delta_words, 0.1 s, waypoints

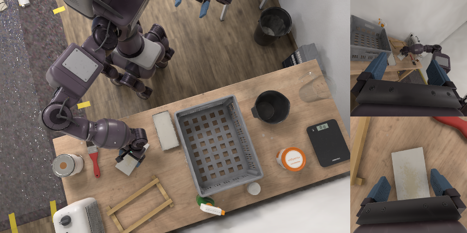R -215 1172 -28, -34 78 -53, -84 0 55, 94. L 64 778 526, -21 7 -98, -90 -41 16, 94. Camera 2096, 1 99 15, 100 -1 0

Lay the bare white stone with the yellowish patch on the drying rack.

R left 1 down 6 away 2 ccw 1 L right 0
